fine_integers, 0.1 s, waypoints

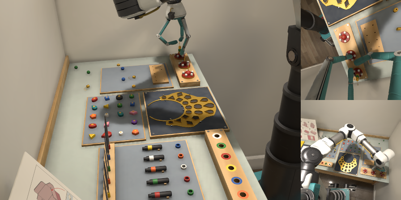R -420 -275 93, 16 9 -98, -85 -49 -18, 9, tips 0 0 200, 13 8 146, -14 8 146. Base. Camera 787 -716 658, -83 21 -53, 27 96 -4
-42007,-27502,9323,-25804,14869,-1331,858,0,42,20011,1336,826,14600,-1398,766,14629,0,0,0

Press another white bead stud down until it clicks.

-43516,-27708,8123,-25953,14723,-1326,865,0,-9,19942,1340,836,14591,-1404,775,14619,-39,1,-8
